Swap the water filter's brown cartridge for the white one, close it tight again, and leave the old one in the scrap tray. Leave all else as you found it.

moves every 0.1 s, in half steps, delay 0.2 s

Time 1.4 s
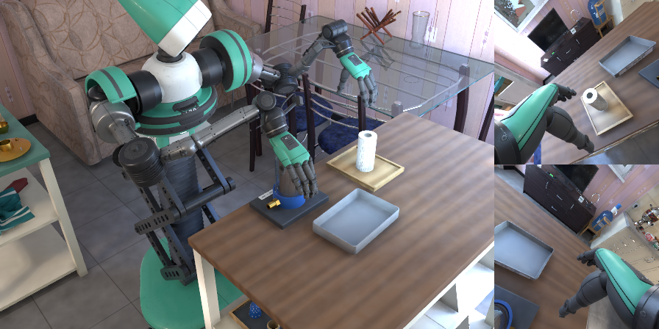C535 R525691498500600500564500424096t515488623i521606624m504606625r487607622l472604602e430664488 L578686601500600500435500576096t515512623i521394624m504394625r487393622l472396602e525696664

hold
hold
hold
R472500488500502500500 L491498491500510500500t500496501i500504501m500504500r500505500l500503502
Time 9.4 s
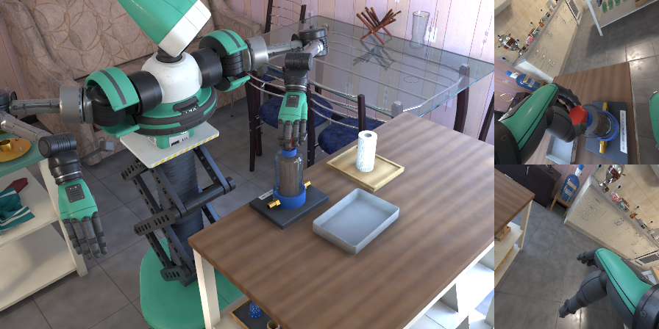C535 R403690453501600500544500410096t515488623i521606624m504606625r487607622l472604602e326644528 L520685538500600500515500599035t515478624i521429625m504427625r488436622l473433609e550653641

L504504497501392498500e510478427
L504502497501392498500
L504502497501394498500e501470395
L504502497503394499500t502477494i499515496e489448394
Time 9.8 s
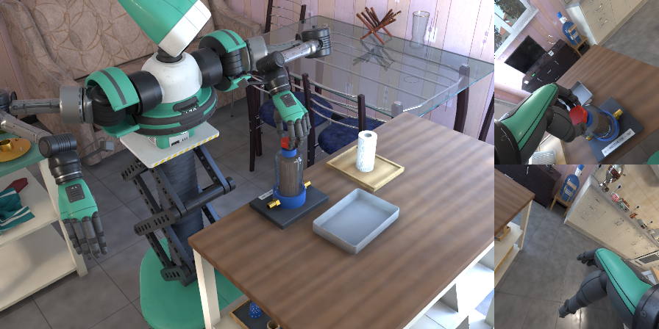C535 R404690453501600500544500410096t515488623i521606624m504606625r487607622l472604602e326644528 L520685537499600500433500575035t515478624i521430625m504427625r488436622l473433609e551649627

Re501502498 L503502499503394499500e473420403
L503502499503394499500e458406414
L504502502503394499500e448402429
L504502502503394499500e437406434
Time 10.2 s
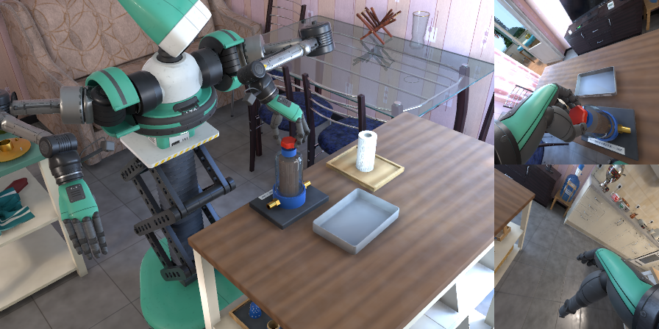C535 R404690453501600500544500410096t515488623i521606624m504606625r487607622l472604602e326644528 L521685536499600499400499506035t515478624i521430625m504427625r488436622l473433609e546634607

L502502501503394499500e432414443
L501500503502396501500e428424452
L501500503502402501500e432438461
L499500502502410501500e439452469
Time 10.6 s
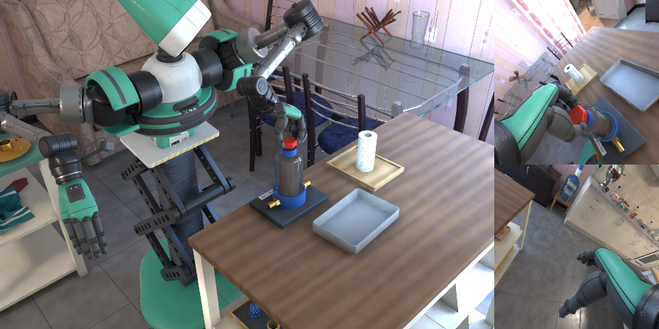C535 R404690453501600500544500410096t515488623i521606624m504606625r487607622l472604602e326644528 L522685537500600500419500442035t515478624i521430625m504427625r488436622l473433609e536619598

L500500500499434502500e445460476
L498500499499468502500
hold
hold
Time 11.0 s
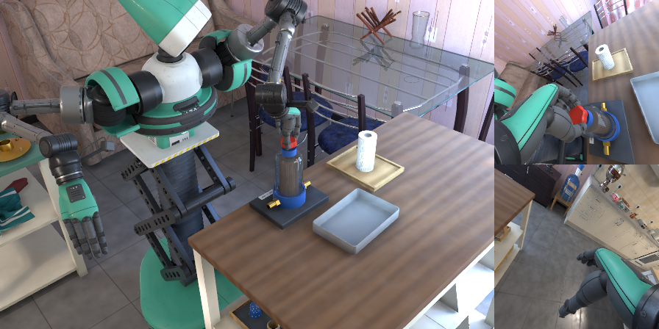C535 R404690453501600500544500410096t515488623i521606624m504606625r487607622l472604602e326644528 L523685537500600500463500407035t515478624i521430625m504427625r488436622l473433609e523608591

L499500497500504500500t502482496i499511497m500507498
L498500495500508500500t501494499i500504499m500502499r500500499
L498500495500516500500t500501500i500499500m500499500r500499500l500499500
L496500494499530502500t500502500i500499500m500499500r500499500l500498500
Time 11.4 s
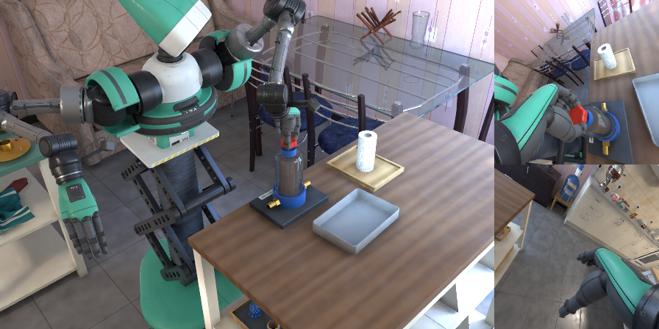C535 R404690453501600500544500410096t515488623i521606624m504606625r487607622l472604602e326644528 L522685537500600500463500407035t515478624i521429625m504427625r488436622l473433609e522607590

L496500494499562502500t500503500i500499500m500499500r500498500l500497500e497484519
L496500496498594499500t500503500i500499500m500499500r500497500l500497500
L495500497498610499500t500506500i500496500m501496500r500493500l500493500
L496500500500614500500t500508500i500492499m501492499r500483500l501489500e543506566
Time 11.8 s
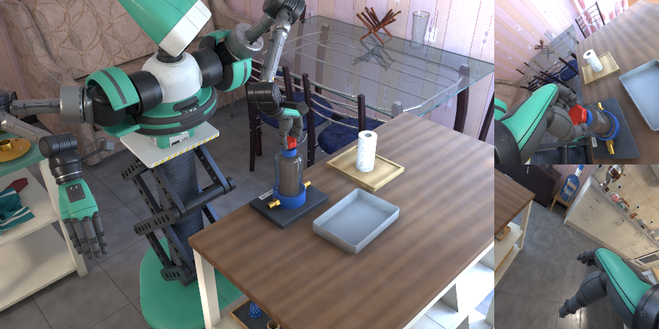C535 R404689453501600500544500410096t515488623i521606624m504606625r487607622l472604602e326644528 L522686536500600500435500424041t516480624i522426626m504424626r488433622l473430609e522606592

L496500500500612500500t500506500r500487500e565532575
L496498503500612500500i500497500m500498500l500493500
L498500504498610499500l499496500
L496498503498610499500m500502500e561566605
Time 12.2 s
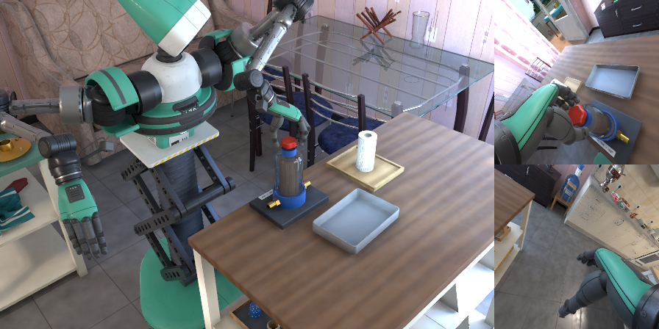C535 R404690453501600500544500410096t515488623i521606624m504606625r487607622l472604602e326644528 L521686536499600501400499508056t515488624i522418625m504416625r488418622l473419609e533609610

L496500504500610500500
L497500505500610500500
L500500504497608501500e523574597
L500500504497604501500
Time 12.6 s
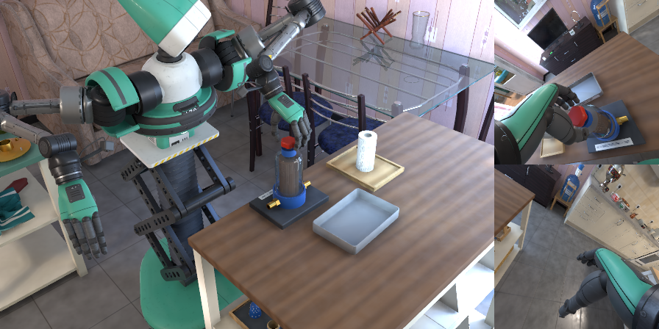C535 R404690453501600500544500410096t515488623i521606624m504606625r487607622l472604602e326644528 L520686537500600501430499572055t515488624i522419625m504418625r488418622l472416609e542620627

L500498504499598502500
L501498503499594502500
L504498502499592502500
L505500503499594502500e517548484
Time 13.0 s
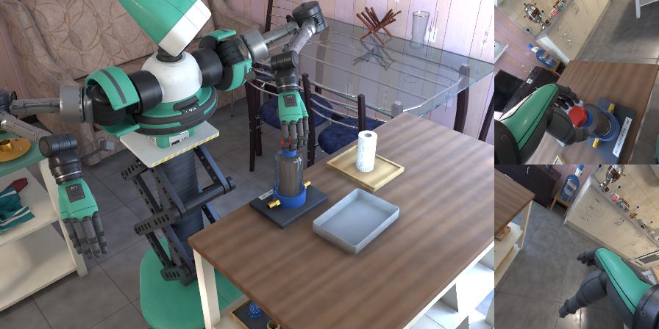C535 R404690453501600500544499410096t515488623i521606624m504606625r487607622l472604602e326644528 L520685538501600501498499600055t515488624i522419625m504418625r488418622l472416609e546634642

L504500502499598502500
L504500504501604503500
L504498502501608503500
L502500501501610503500
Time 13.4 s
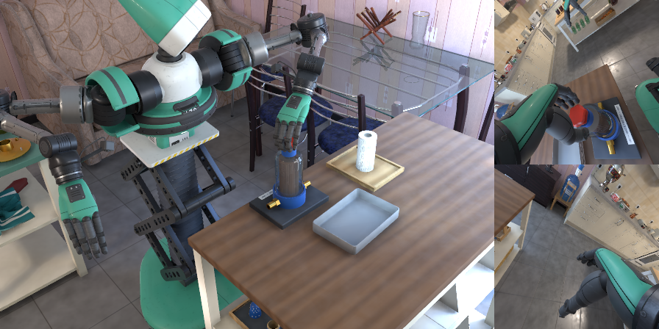C535 R404690453501600500544500410096t515488623i521606624m504606625r487607622l472604602e326644528 L521686538501600500564499577055t515488624i522419625m504418625r488418622l472416609e548642640

L503500499502612501500
L503498499502612501500e496500393
L503498499502612501500e487492397
L503500499503612499500e480488402
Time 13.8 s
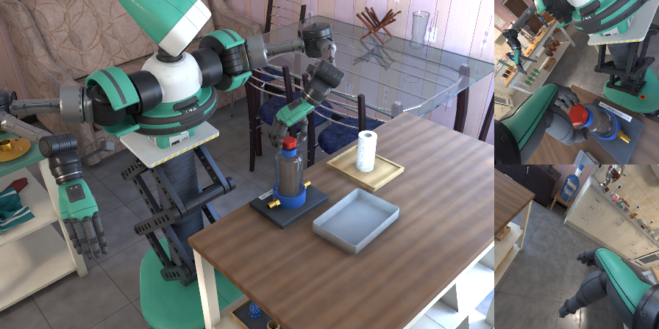C535 R404690453501600500544500410096t515488623i521606624m504606625r487607622l472604602e326644528 L522686538501600499600499495055t515488624i522419625m504418625r488418622l472416609e550644616

L502498496503612499500e474486406
L500500496503610499500e469472424
Re499498502 L500498496503610499500e457432438
L499498497501612498500e447406453
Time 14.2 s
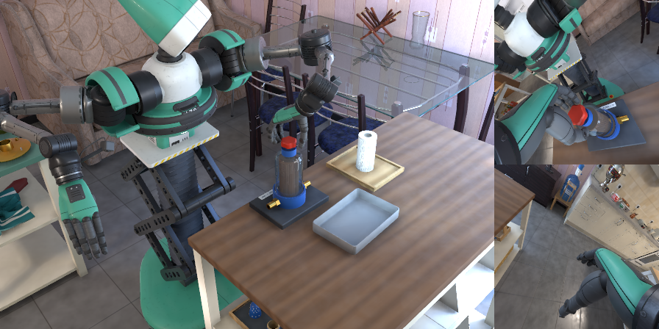C535 R404690453501600500544500410096t515488623i521606624m504606625r487607622l472604602e326644528 L522686538500600499572499430055t515488624i522419625m504418625r488418622l472416609e547642602

L501496498501600498500e454424468
L500496500503560499500
L502500501503522499500
hold
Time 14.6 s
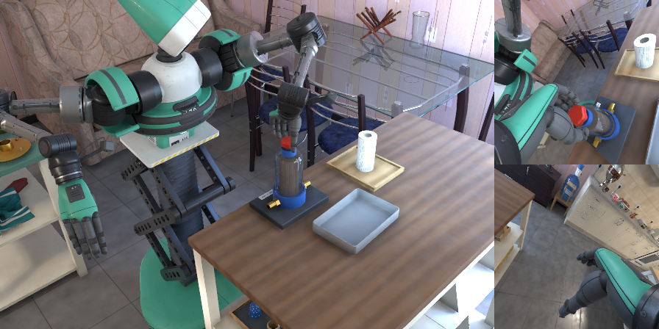C535 R403690453501600500544499410096t515488623i521606624m504606625r487607622l472604602e326644528 L522686537499600500503500400055t515488624i522419625m504418625r488418622l472416609e538626591

hold
hold
L497498501
L497496501
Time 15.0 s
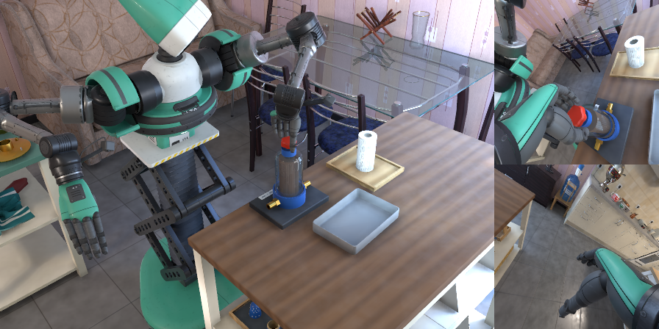C535 R404690453501600500544500410096t515488623i521606624m504606625r487607622l472604602e326644528 L523686537499600500501500400055t515488624i522419625m504418625r488418622l472416609e537627591

hold
hold
Lt500499500r500501500
L499500502500498500500t500493500i499506500m500506500r500506500l500505500
L499500502500494500500t500488500i499512500m500511500r500512500l500511500e497494501
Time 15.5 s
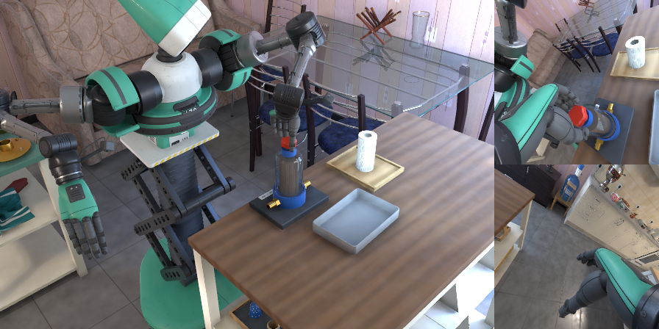C535 R404690453501600500544500410096t515488623i521606624m504606625r487607622l472604602e326644528 L522685537500600500501500400055t515488624i522419625m504418625r488418622l472416609e537626591

L500500500500490500500t499489500m500512500l500511500
L500500500500480500500t500495500i500502500m500501500r500505500l500505500
L499500502500450500500t501484497i500507498m500503499
L499500502500420500500t503468489i500516495m500507497e513504522
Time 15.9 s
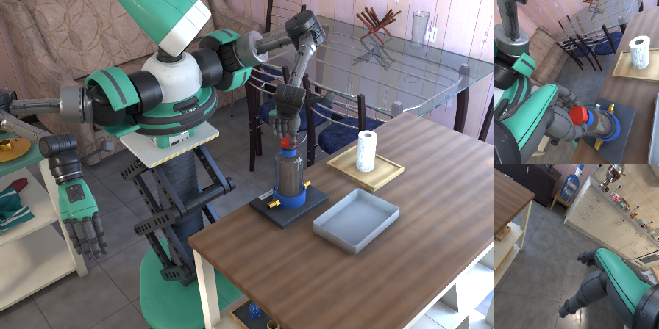C535 R404690453501600500544500410096t515488623i521606624m504606625r487607622l472604602e326644528 L522685538500600500510500400038t515480624i521427626m504425626r488429622l472427610e537626592

L500500504500406500500t504461484i499521493m500511496
L497498505500402500500t504463485i499521494m500512496e522502549
L495498506500402500500t504462484i499524493m500516496r500503500l500504500
L493498505499404502500e532522570
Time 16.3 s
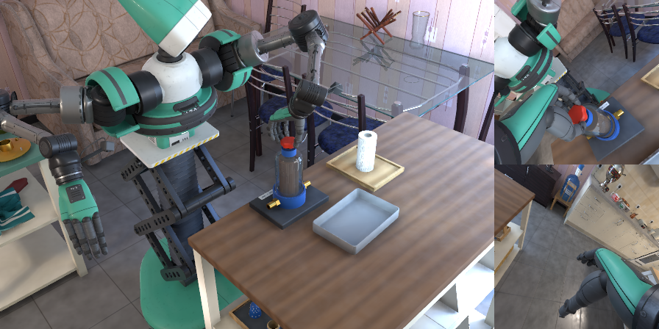C535 R404690453501600500544500410096t515488623i521606624m504606625r487607622l472604602e326644528 L522686538500600500561500421035t515476624i521427625m504425625r487429622l472427610e540627596

L494498504499404502500m500515496e534532584
L494498504500402500500t503464486i498521494m500513496e530538591
L493498501500402500500t503468488i498519495m501512497
L493500501499404502500t502470490i499518496
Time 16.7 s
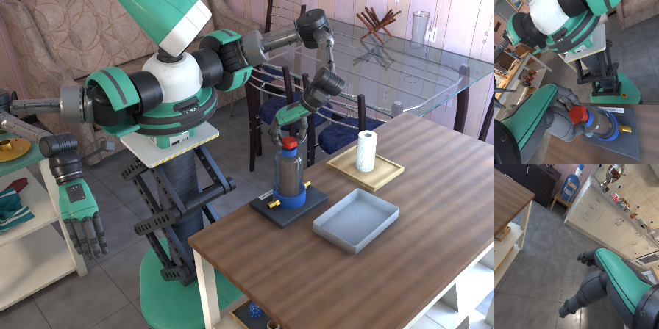C535 R404689453501600500544500410096t515488623i521606624m504606625r487607622l472604602e326644528 L522685539500600500598500482034t516476624i522428625m504425625r488432622l472431610e546631610

L494500499498404499500t502473491i499517496m501510497
L494500499500402500500t501474492i499516496e492498583
L493500496500402500500t501476493i499514497m500509498
L493500496500404500500t501477494e483486561
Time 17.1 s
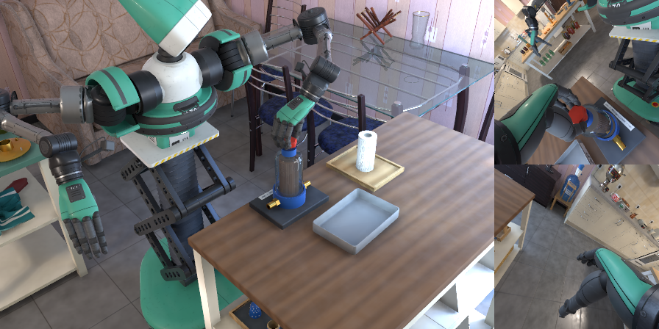C535 R404690453501600500544500410096t515488623i521606624m504606625r487607622l472604602e326644528 L521685539501600501586499552035t516477624i521428625m504426625r488432622l472431610e548635629

L496500496498408499500i500513497e481480546
L496500496498412499500t502477493i499512497m500508498
L497502496500416500500e492490512
L498502495500416500500t503474493i499512497e504504493
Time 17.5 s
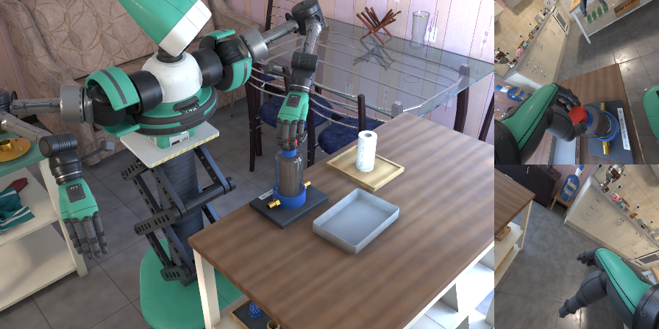C535 R404690453501600500544500410096t515488623i521606624m504606625r487607622l472604602e326644528 L520685538500600500532500595036t515478624i521429625m504426625r488432622l472431610e545632642

L500500496501412498500t504469490i500515496m501510497e507500472
L502500496501406498500t505468489i500517496
L503500495501402498500m501511497
L503500495502402496500i499517495
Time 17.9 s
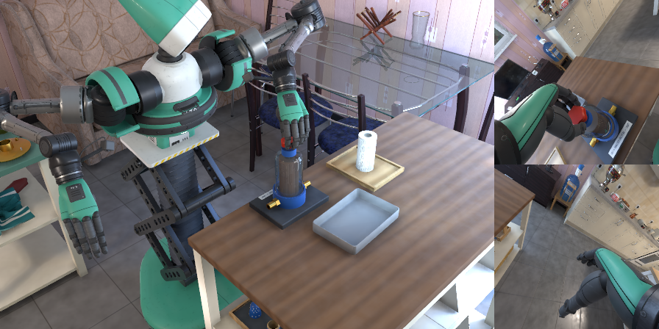C535 R404690453501600500544500410096t515488623i521606624m504606625r487607622l472604602e326644528 L520685538499600500461500592035t514477624i521429625m504426625r488432622l472431610e544629639

L503500495504402497500
L504500496503402499500t504471491
L504500496503402499500t504473491i499516496e464454399
L505500498504402497500
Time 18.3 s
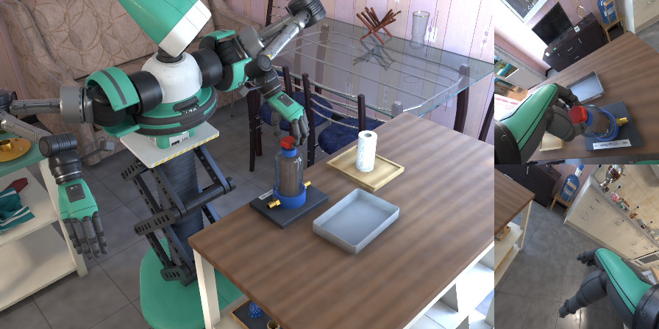C535 R404690453501600500544500410096t515488623i521606624m504606625r487607622l472604602e326644528 L520685537499600499410499543035t515477624i521428625m504425625r488432622l472431610e541618621

L505500498504400497500t503474492i499515496m500510497e456466410
L505500498503400499500t503475492i499514496
L504498500503402499500e467494432
L504500500503404499500e464492442
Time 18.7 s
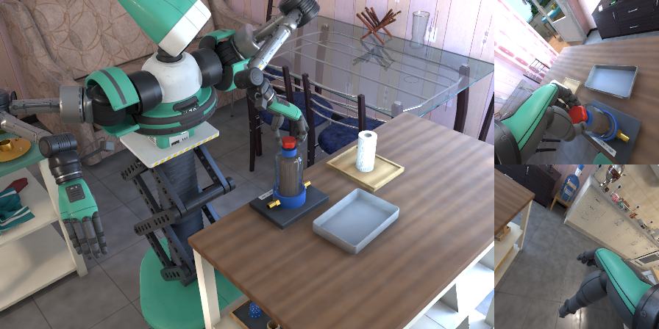C535 R404690453501600500544499410096t515488623i521606624m504606625r487607622l472604602e326643528 L521685536499600499404499471035t515477624i521428625m504426625r488432622l472431610e532611603

L504498502503402499500t503472491i500517496m501511497e464490451
L504498502502402501500t503469490i500518496e460484460
L502498501502420501500t503468489m501512497e461482471
L501498498500460500500t503469489i499519495
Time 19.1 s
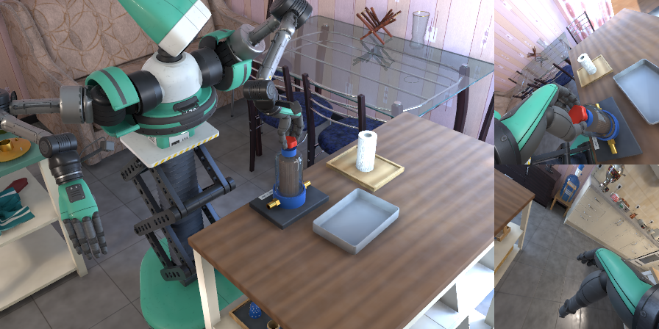C535 R404690453501600500544500410096t515488623i521606624m504606625r487607622l472604602e326644528 L522685537500600500448500415035t516476624i521428625m504425625r488432622l472431610e525609592

L501498498500490500500t502471490i499519495
Lt502473491i499518495
Lt502474492
Lt501485496i499510498m500507498
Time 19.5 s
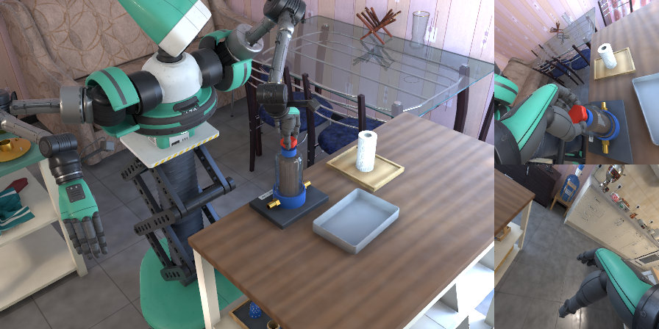C535 R404690453501600500544500410096t515488623i521606624m504606625r487607622l472604602e326644528 L522685537500600500464500407035t516476624i521427625m504425626r488432622l472431610e522608590

L500498500500504500500t500499500i500501500m500501500
L500498500500510500500t500501500i500499500m500499500r500499500l500499500
L498500499500520500500t500501500i500499500m500498500r500498500l500498500
L496500498500540500500t500501500i500498500m500498500r500497500l500497500
L496500498498574499500t500502500i500498500m500497500r500496500l500496500e498482526
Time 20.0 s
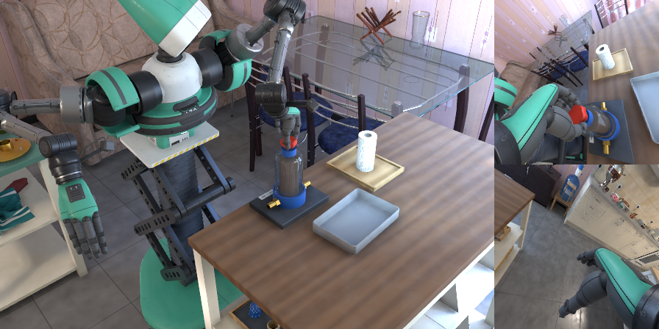C535 R404690453501600500544500410096t515488623i521606624m504606625r487607622l472604602e326644528 L522685537500600500459500409039t516478624i521426626m504423626r487431622l472430610e522607590

L496498500498600499500t500509500i500493500m500493500r500489500l500489500
L495498502500610500500t499510500i500492500m500493500r500489500l501490500
L495500502500612500500t499507500i500496500m500496500l501491499e546512568
L497500501500610500500m500501500e568538579
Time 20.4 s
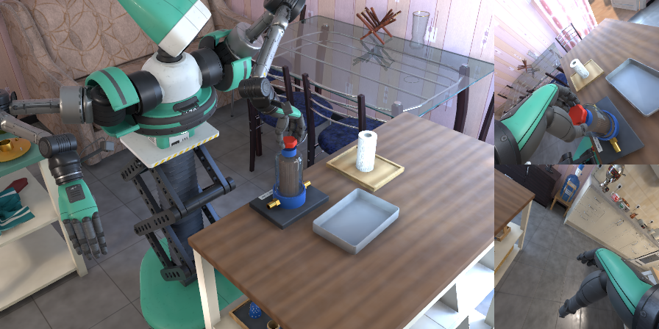C535 R404690453501600500544500410096t515488623i521606624m504606625r487607622l472604602e326644528 L521685536500600500415500447049t516483624i521420626m504418626r487423622l472422610e523605596

L499502502500610500500m500503500l500498500
L498502504498610499500
L496498504497610501500e558570608
L496498504499610502500m500501499
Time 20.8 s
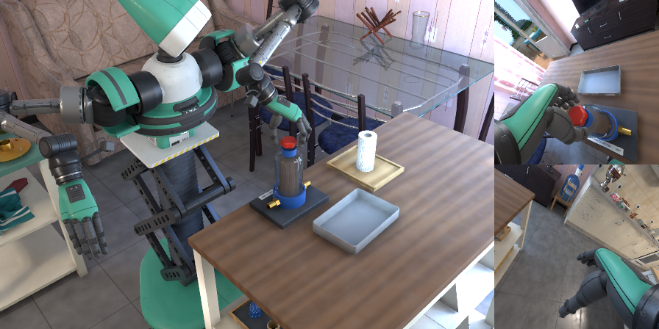C535 R404690453501600500544500410096t515488623i521606624m504606625r487607622l472604602e326644528 L521685536500600501407500536055t515488624i521418626m504418626r487418622l473416609e537613618

L500500504500608500500
L500502504499604502500
L500502504499600502500
L503500504499596502500e505546543
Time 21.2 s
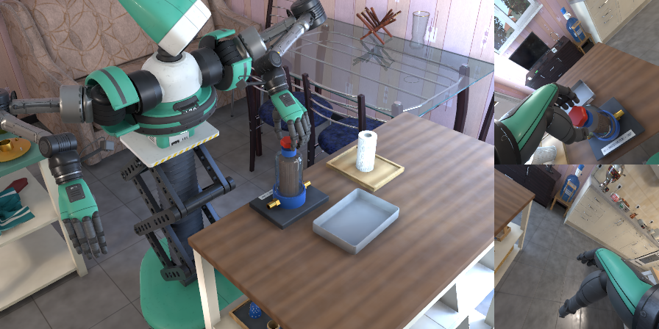C535 R404690453501600500544500410096t515488623i521606624m504606625r487607622l472604602e326643528 L520685537501600501453499588054t515488624i521418626m504419625r487418622l473416609e544626634

L503500504499592502500
L503500504498594504500e513546496
L504500502501598503500e522552471
L505502503501602503500
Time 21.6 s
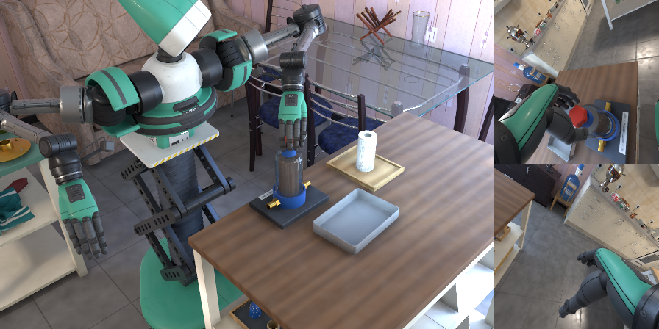C535 R404690453501600500544500410096t515488623i521606624m504606625r487607622l472604602e326644528 L520685538502600500522499597054t515488624i521418626m504419625r487418622l473416609e546636643

L504500502501608503500
L502498501501610503500
L502500501503610504500e507500403
L503500499504612502500
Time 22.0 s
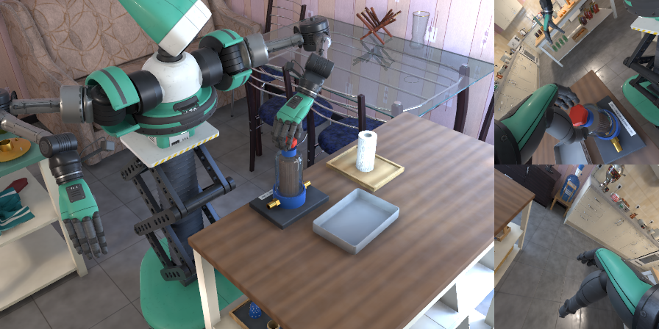C535 R404690453501600500544500410096t515488623i521606624m504606625r487607622l472604602e326644528 L521685539502600499584499554054t515488624i521418626m504419625r487418622l473416609e550644634

L503500499502612501500
L503500499502612501500e483490400
L503500499503610499500e476482405
L501498498503610499500e473482417
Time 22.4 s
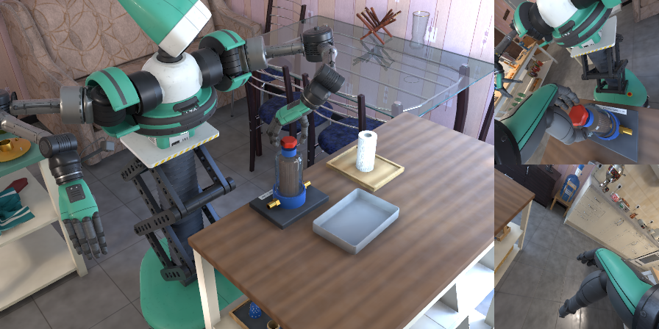C535 R404690453501600500544500410096t515488623i521606624m504606625r487607622l472604602e326644528 L522685539500600498597499475054t515488624i521418626m504419625r487418622l473416609e550644614

L500500496503612499500e465452428
L500500496503612499500e449412441
L499496497504610497500e447408460
L500496500504580497500e461440476
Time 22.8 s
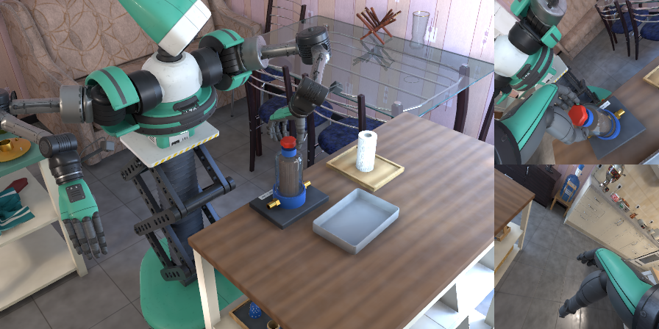C535 R404690453501600500544500410096t515488623i521606624m504606625r487607622l472604602e326643528 L522686538499600498547499412054t515488624i521418626m504419625r487418622l473416609e545639597

L500498500503538499500
hold
hold
hold
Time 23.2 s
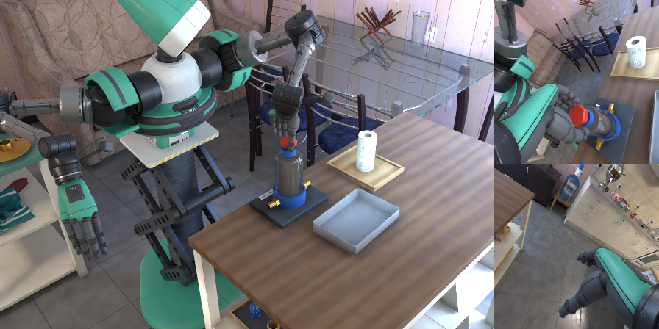C535 R404690453501600500544500410096t515488623i521606624m504606625r487607622l472604602e326644528 L522685537499600500501500400054t515488624i521418626m504419625r487418622l473416609e537626592

hold
L500498500500498500500t500497500i500503499m500503500r500503500l500502500
L501500498500494500500t500491500i500509499m500509500r500509500l500508500
L500500500500490500500t500488500i500512500m500512500r500512500l500511500
